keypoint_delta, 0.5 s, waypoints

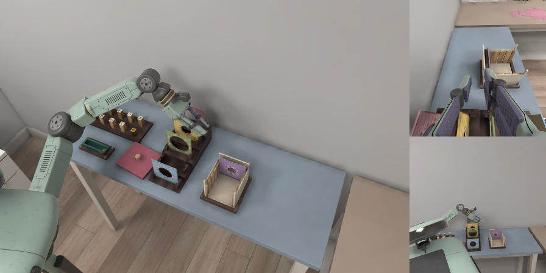R -44 899 762, 70 64 -32, -44 3 -90, 22. Base. Camera 1996, -3 78 63, 100 4 0

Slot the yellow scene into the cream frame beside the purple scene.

R438499564500498495500496495 B500500500
